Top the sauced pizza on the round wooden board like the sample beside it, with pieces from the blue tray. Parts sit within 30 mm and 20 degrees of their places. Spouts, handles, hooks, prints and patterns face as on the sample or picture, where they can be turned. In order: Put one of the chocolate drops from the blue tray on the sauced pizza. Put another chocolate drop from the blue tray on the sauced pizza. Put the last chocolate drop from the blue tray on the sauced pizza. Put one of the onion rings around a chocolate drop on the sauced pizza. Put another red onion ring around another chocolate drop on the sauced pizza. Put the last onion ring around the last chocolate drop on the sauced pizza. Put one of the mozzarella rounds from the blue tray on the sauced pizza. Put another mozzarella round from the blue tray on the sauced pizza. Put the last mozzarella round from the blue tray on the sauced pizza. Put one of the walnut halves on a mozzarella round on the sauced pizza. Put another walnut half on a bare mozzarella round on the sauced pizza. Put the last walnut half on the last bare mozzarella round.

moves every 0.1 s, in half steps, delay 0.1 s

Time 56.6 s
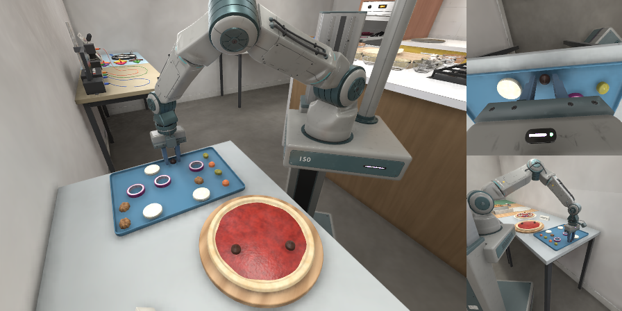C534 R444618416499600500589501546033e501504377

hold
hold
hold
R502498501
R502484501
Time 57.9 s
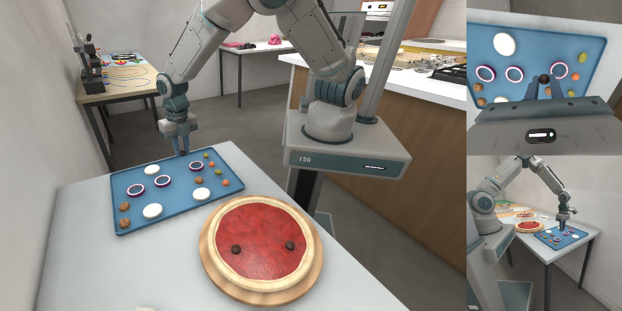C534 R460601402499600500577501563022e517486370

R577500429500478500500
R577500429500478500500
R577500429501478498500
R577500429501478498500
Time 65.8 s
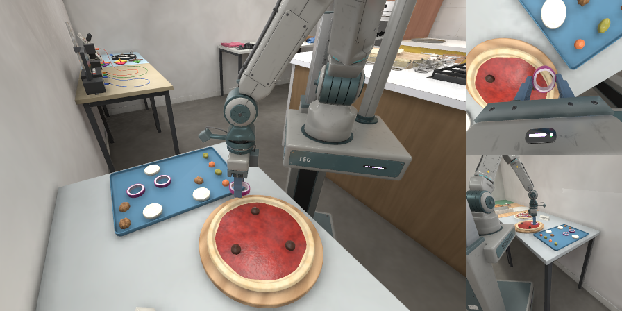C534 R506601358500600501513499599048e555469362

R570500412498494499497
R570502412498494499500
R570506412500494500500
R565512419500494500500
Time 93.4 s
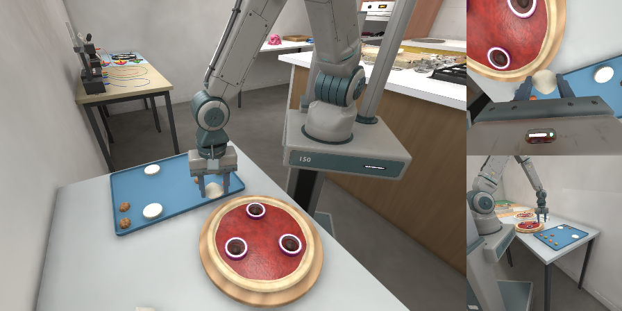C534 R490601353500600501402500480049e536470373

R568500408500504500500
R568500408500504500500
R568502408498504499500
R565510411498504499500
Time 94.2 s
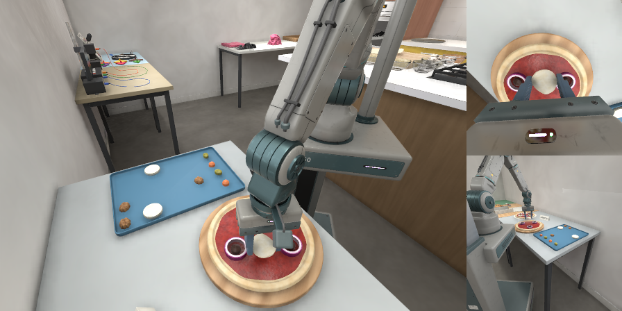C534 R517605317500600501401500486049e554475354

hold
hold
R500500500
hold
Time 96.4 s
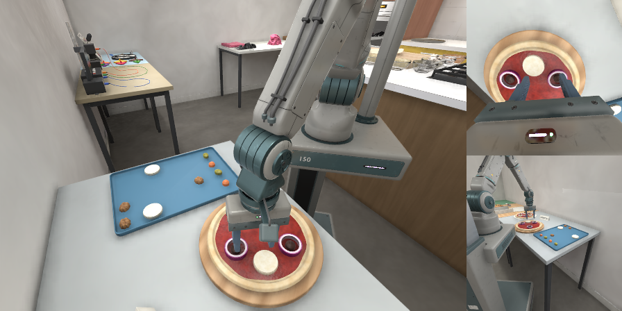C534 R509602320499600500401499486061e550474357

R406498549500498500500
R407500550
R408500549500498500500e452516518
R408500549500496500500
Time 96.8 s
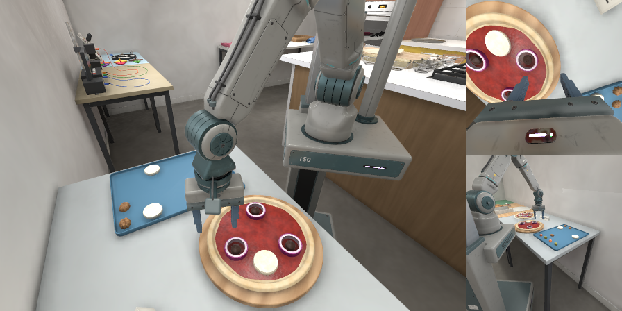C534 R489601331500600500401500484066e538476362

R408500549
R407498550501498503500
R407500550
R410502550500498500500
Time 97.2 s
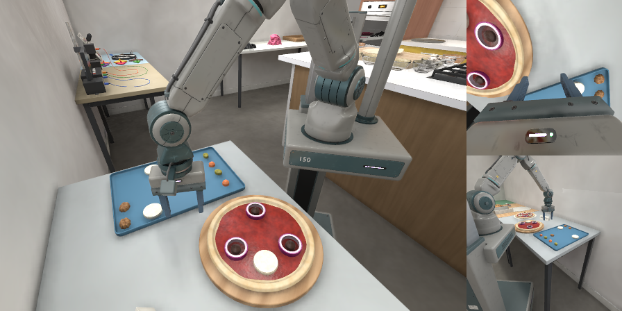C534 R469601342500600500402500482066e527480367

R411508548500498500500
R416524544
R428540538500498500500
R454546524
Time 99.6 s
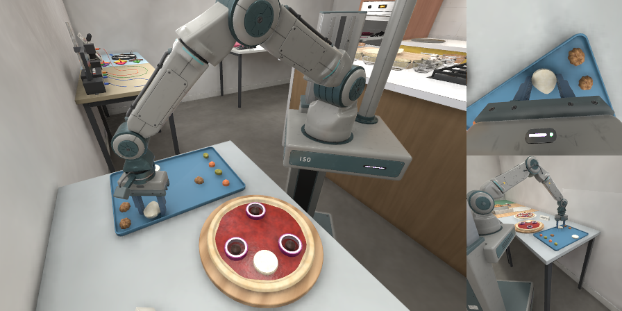C534 R444618356500600500400500502050e507500370

R500498500
hold
hold
hold
R500482500
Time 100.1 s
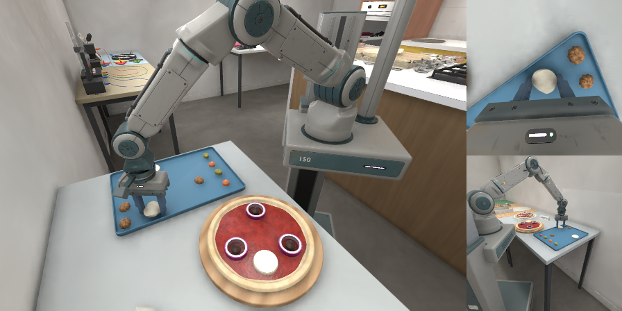C534 R444618356500600500400500504049e507500370

R503462499500502500500
R518438498499510502500
R538424494500520500500
R568436489500526500500
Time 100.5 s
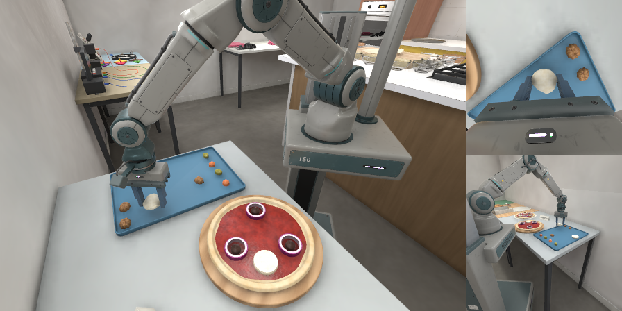C534 R446609356500600499400500509049e511494370

R591460487500528500500
R604482486500528500500
R607494486501528498500
R609502485501528498500
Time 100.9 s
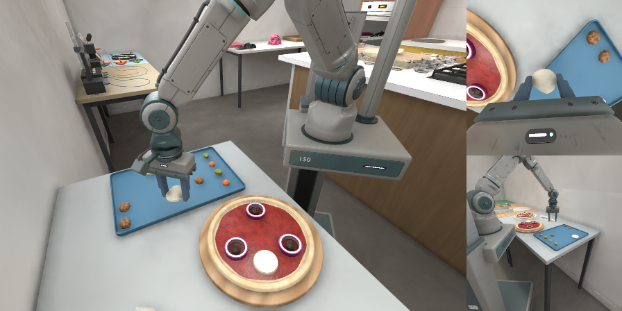C534 R466601353499600500405499530049e525480369

R608502484500528500500
R608500484498528499500e567470487
R609500485499528497500
R609500485501528498500
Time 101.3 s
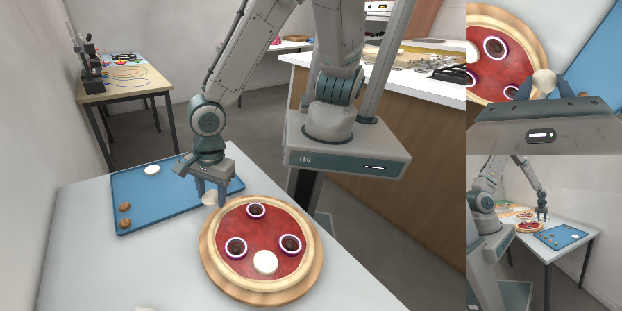C534 R490601349499600500413500549049e539473366

R607500486500528500500
R608500484498526499500
R608502484499526497500
R605510485501528498500
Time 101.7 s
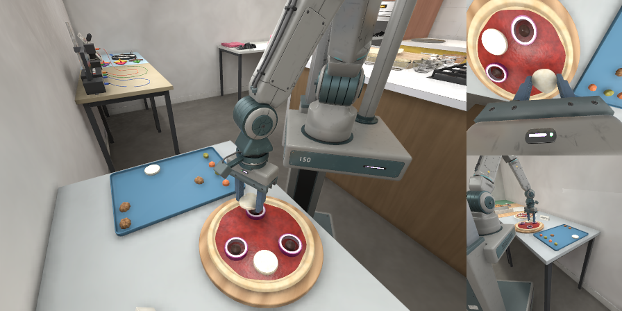C534 R513601346500600499425500566049e553467365

R597522486500528500500
R567532490500528500500
R534534497499526497500
R513522499499516497500
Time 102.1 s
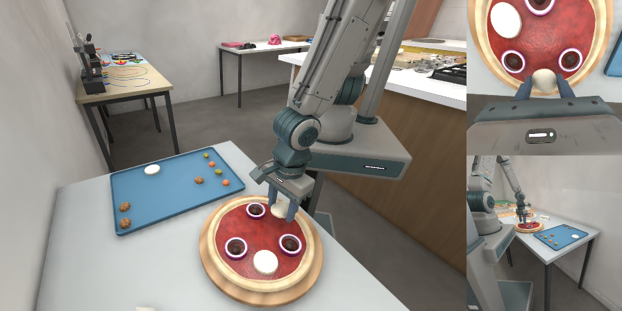C534 R531606344499600500441499581049e563467362

hold
hold
hold
hold
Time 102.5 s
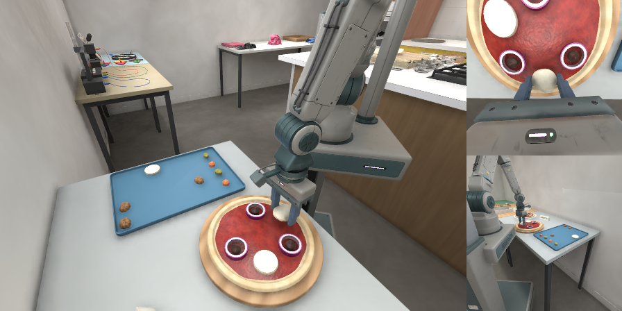C534 R532608344500600500445500583049e562468360

hold
hold
R499508497
R499516497
R499520497
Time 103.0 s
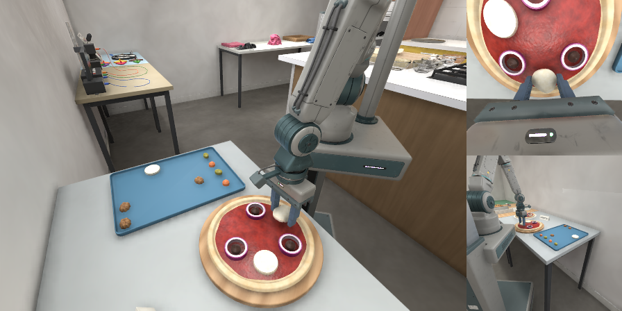C534 R532609343500600500445500583049e561468360

R500518500
R500514500
R500508500499500502512
hold
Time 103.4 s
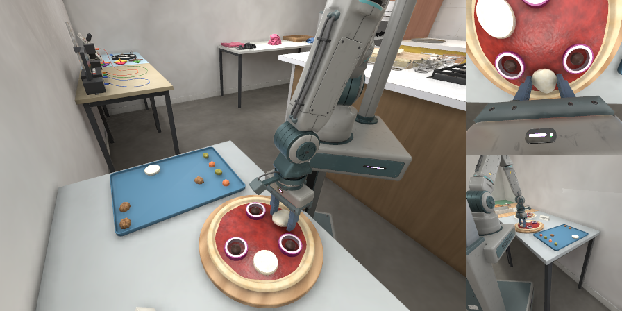C534 R532613343500600500445500583052e558471358

hold
hold
R500498500
R500482500
R495462504
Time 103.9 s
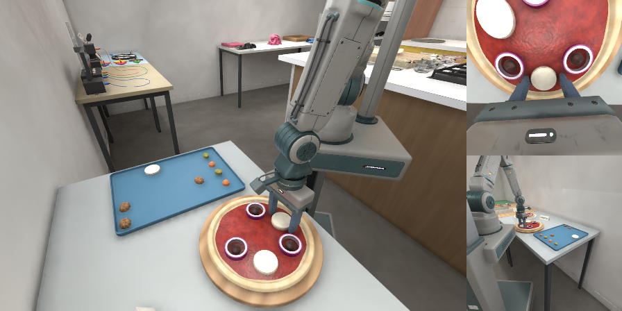C534 R531613343499600500445500583061e558471358

R470448519500512500500
R442448535501526498500
R417464547501532498500e485490519
R405484554500532500505
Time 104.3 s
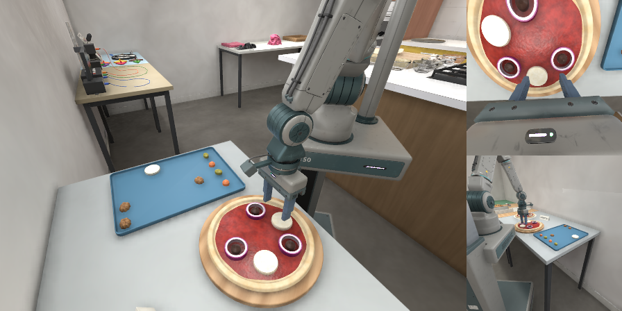C534 R525603347500600500452500588061e562466364

R402496554502532501500
R403500557502532501500
R403500557500532500500
R402500559500532500500
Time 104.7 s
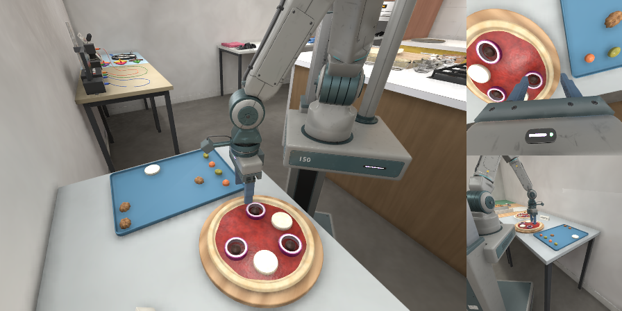C534 R505601359500600500475500597066e552468365

R401500556500530500500
R402500554499530502500
R403500557499532502500
R403500557502532501500e442538497
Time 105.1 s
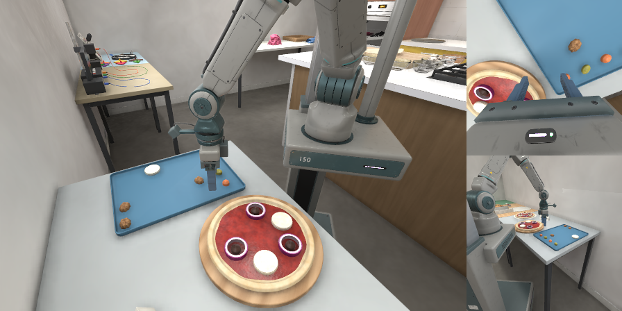C534 R483601371500600500498500600066e538473366

R403500557502532501500e442542497
R404498555500532500500e438544506
R403498557499532502500e436546512
R401500556499532502500
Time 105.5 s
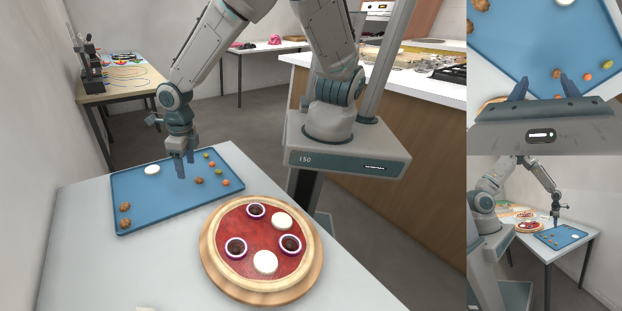C534 R462601383500600500523500597066e525482366

R402502554500532500500
R404506555500532500500
R411520553501532503500
R421538545499532502500
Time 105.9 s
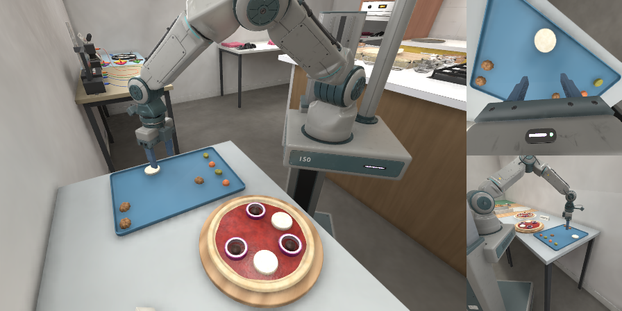C534 R441601396501600500546500589066e510494371

R448548530499532502500
R475546515500528500500
R493526503502518501500
R498508499
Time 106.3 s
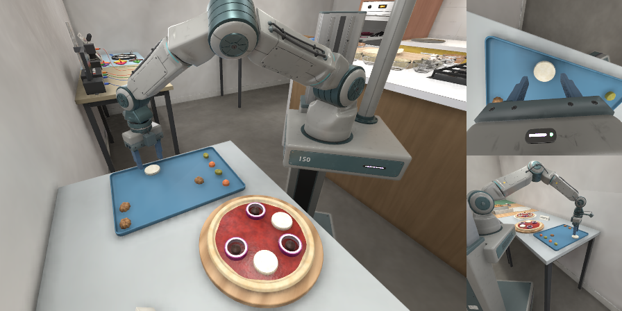C534 R429610403501600500565500576066e500507375

R501500498499500502500
hold
hold
R501512503
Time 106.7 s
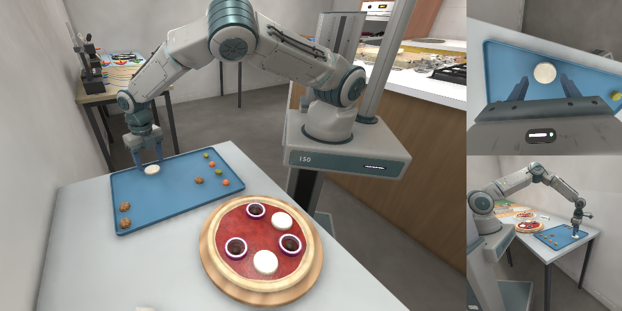C534 R429611403500600500567500574066e500507375

R499522504
R499528504
R501526503
R502518501
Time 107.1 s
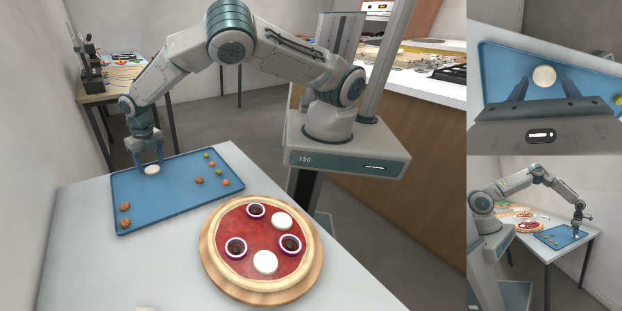C534 R429615403500600500567500574066e498510375

R500510500500498500486
R500504500500488500500
R500502500500478500500
R500500500500474500500
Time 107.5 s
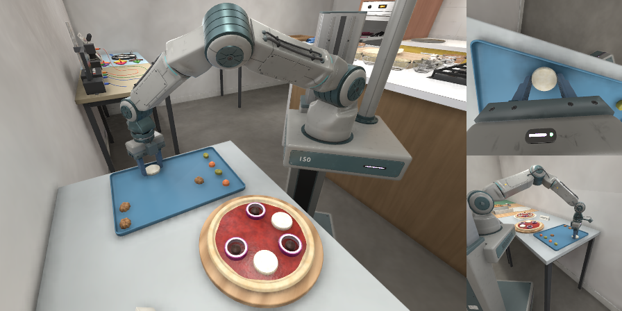C534 R429618403500600500564500577053e498511376

R501500498500474500496e500500500
R500500500500480500500
R500502500500488500500
R500500500500494500500
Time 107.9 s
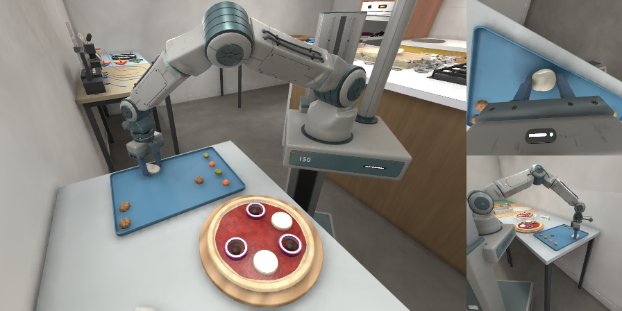C534 R429618403500600500549500587050e498511377

hold
hold
R500502500500500500511
R500500500503500499500
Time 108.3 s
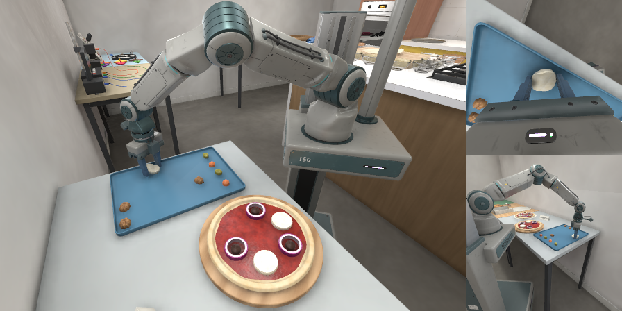C534 R429618403500600500547500588050e497510377

R500494500
R501486498500500500500
R502484501
R502486501
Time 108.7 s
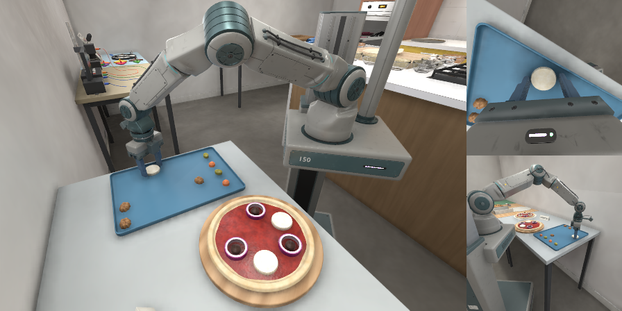C534 R429617403500600501547499588061e498510376

R500490500
hold
hold
hold
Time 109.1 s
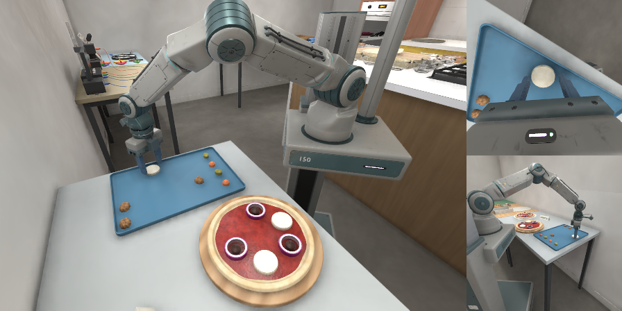C534 R429615403500600500547500588061e498509376

R499510497
R498518496
R498516496
R498510499500502500492
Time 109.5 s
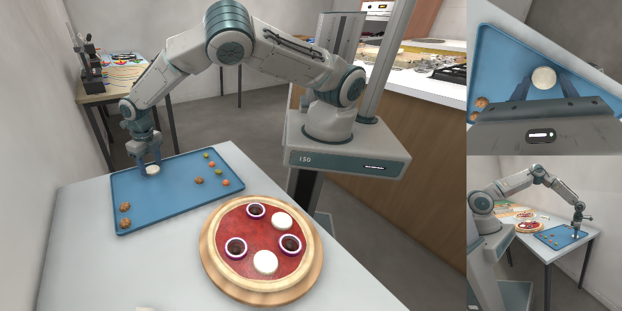C534 R429617403500600500547500588061e498510376

R500506500498512499500
R502504501498522499500
R502500501499528502500
R501498498501526503500
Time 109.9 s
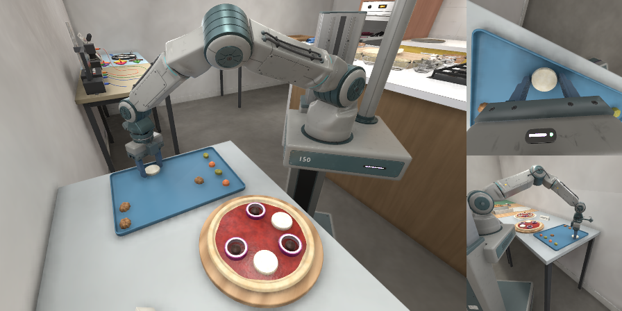C534 R429619403501600500557500583061e497511376

R500498500500520500500
R500500500501512498496
R499500502500506500500
hold
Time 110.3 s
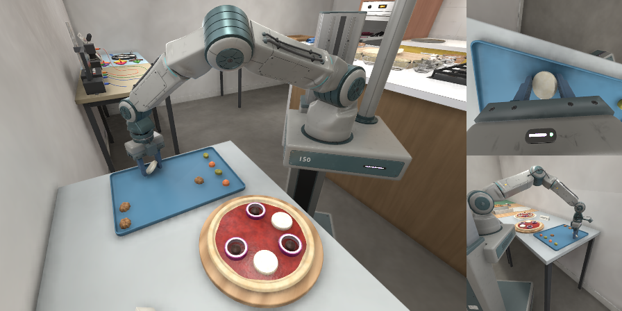C534 R429618403500600500567500574049e498512375

hold
hold
hold
R500500500500500500519
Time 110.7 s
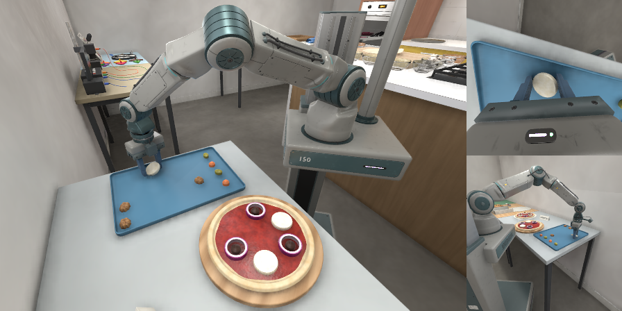C534 R429618403500600500567500574049e498512375

hold
hold
hold
R500498500500506500500
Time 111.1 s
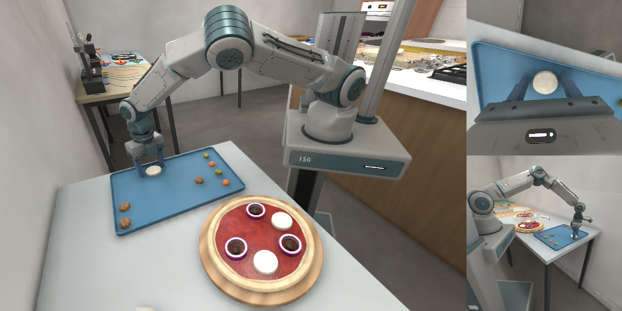C534 R429618403500600500567500574068e498512375

R500492500500518500500
R501488498500528500500
R503486499500530500500
R502488501500530500500
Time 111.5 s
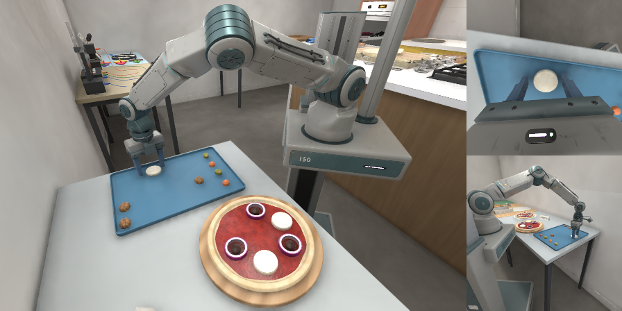C534 R429617403500600500577500563068e498512374

R500488500500530500500
R500490500500524500500
hold
hold
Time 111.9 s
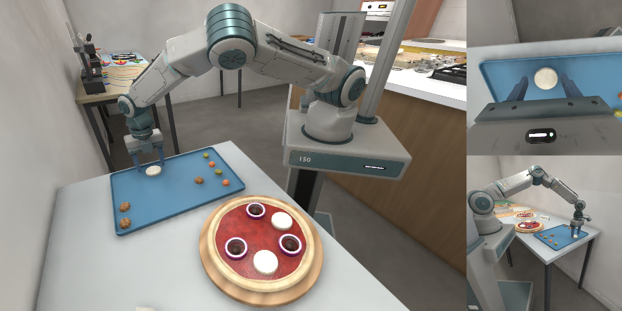C534 R429614403500600500588500548068e499511373

hold
R505504496
R509510494
R509514494
R504516498
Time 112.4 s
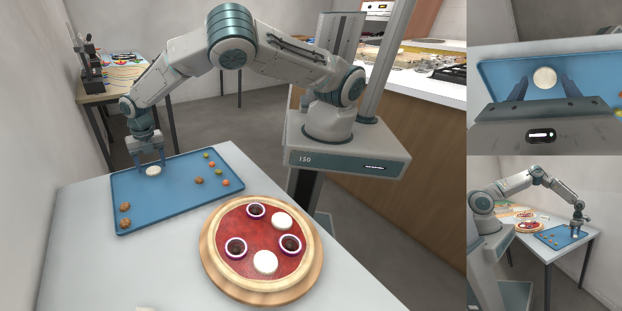C534 R430615402500600500588500548068e499511372

R501514498
R500508500500500500484
R500504500500490500500
R500502500500478500500e499500502
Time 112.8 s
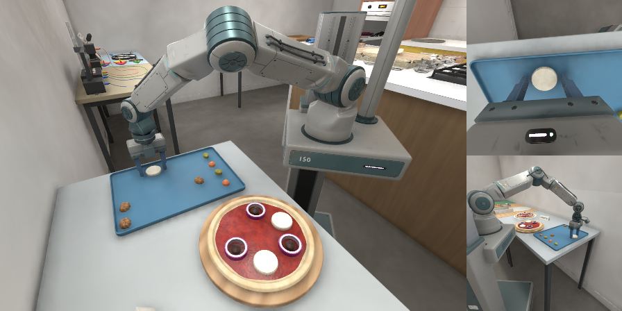C534 R430618402500600500588500548066e499512372

R500502500500472500500
R500502500500474500496
R502502501500480500500
R500500500500488500500
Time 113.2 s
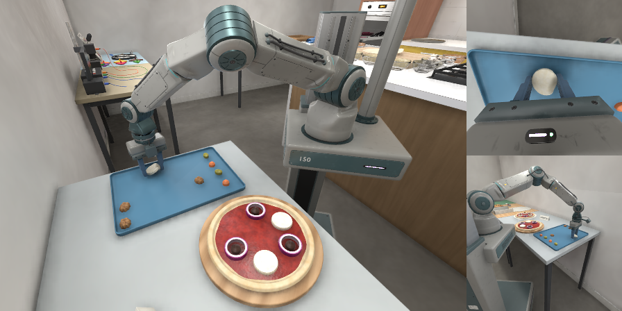C534 R430619402500600500578500563049e499512373

R500500500500494500500
hold
hold
R500480500
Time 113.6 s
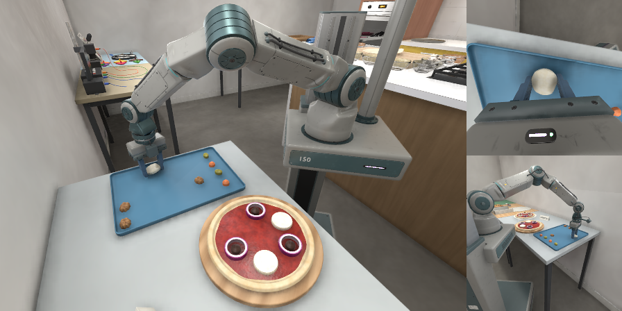C534 R430619402500600500574500567049e499512373

R504458498
R516434487500494500500
R534424472500490500500
R556436454500490500500
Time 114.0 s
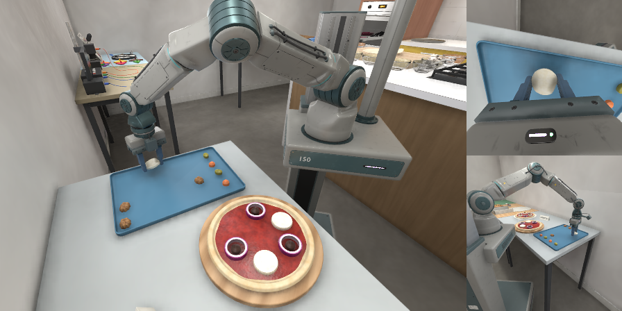C534 R432611401500600500573500568049e502506373

R575462437501490498500
R583484428501488498500
R584496427500488500500e568460457
R586500428500490500500e567466459
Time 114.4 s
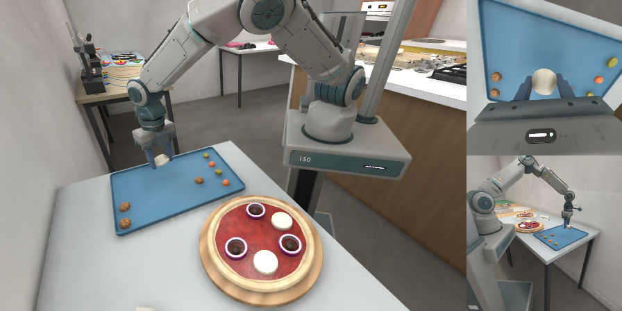C534 R446601388500600500567500574049e515492365

R585500425500490500500e568468464
R585500425501488498500
R587500426501488498500
R587500426498490499500
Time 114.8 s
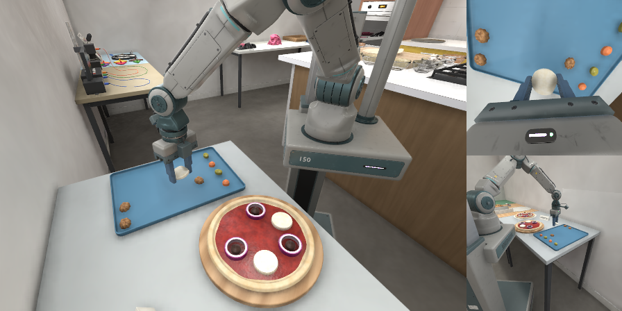C534 R465601372500600500561500580049e530485357

R584500427498490499500
R584500427500488500500
R584502427500488500500
R583510428500490500500
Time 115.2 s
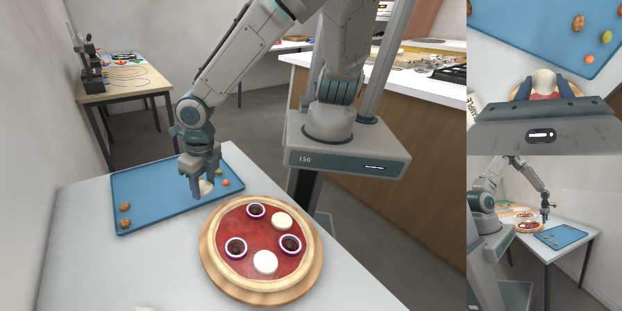C534 R483601356500600500554500584049e545479353

R577518434500490500500e553502476
R556530454499488497500e530510477
R530534474499490497500e502516482
R510524490500494500500
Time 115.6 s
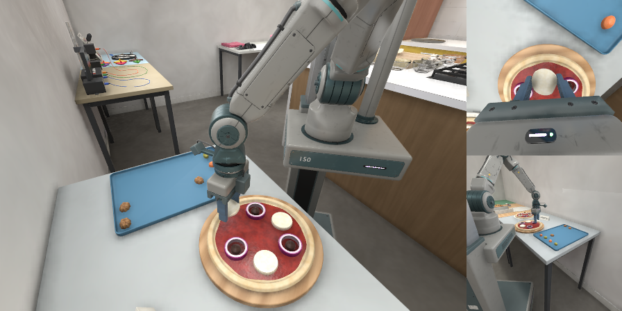C534 R499605343500600500546500589049e556479349

R502508497
R503500499
hold
hold
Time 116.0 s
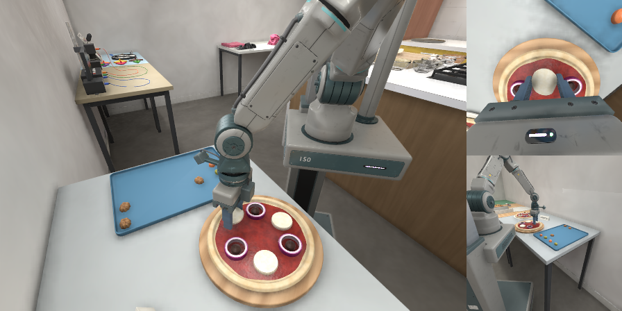C534 R500608341500600500544500590049e556480347

hold
R500508500498500499500
R497516501
R497520501
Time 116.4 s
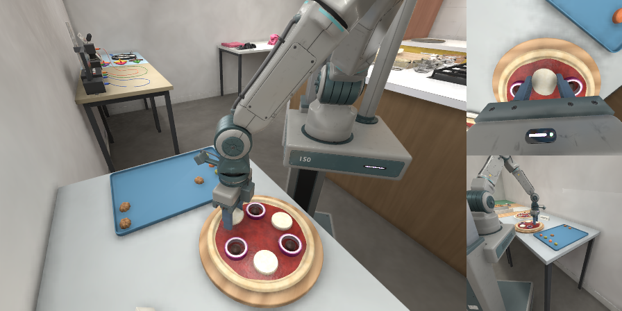C534 R500609341500600500544500590049e555481347

R500518500
R500514500
R500508500500500500512
hold
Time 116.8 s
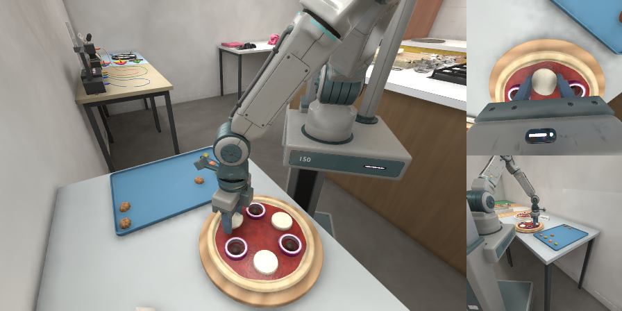C534 R500613341500600500544500590049e552483346

hold
hold
R500498500
R500486500
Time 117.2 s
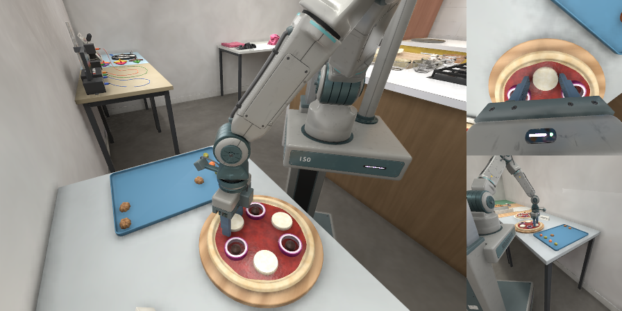C534 R500613341500600500544500590061e552483346

R498472503
R489456519500490500500
R477448540500476500500
R463458562500468500500
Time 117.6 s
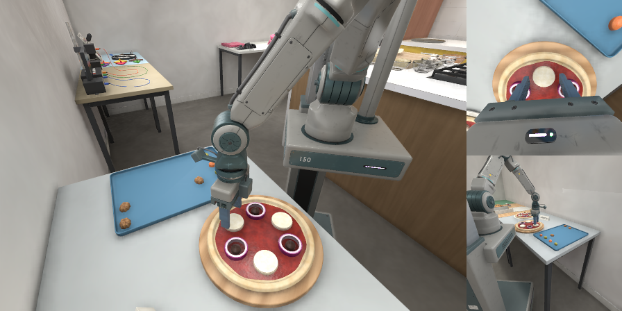C534 R499606344500600499539500592061e554479349

R456476574500466500485
R452492581500466500500
R451498583502464501500
R451502583502464501500
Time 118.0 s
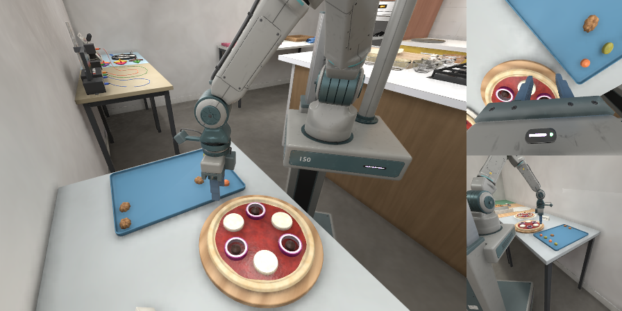C534 R489601360500600499514501599046e546474359

R452502581500466500500
R451504583500466500500
R452508581502464501500
R458526573502464501500
